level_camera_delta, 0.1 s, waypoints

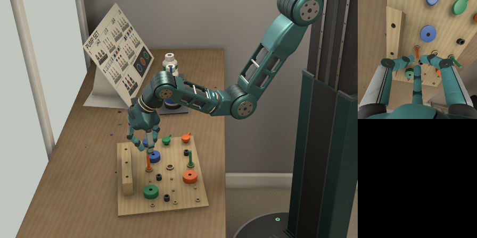R -148 992 1311, 1 100 1, 99 0 -15, 17, tips 0 -17 153, 14 8 152, -15 9 152. Base. Camera 1094, -3 56 83, 100 5 0

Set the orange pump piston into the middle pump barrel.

R499502500499500500501t500500500i500500500m500500500 B501500500
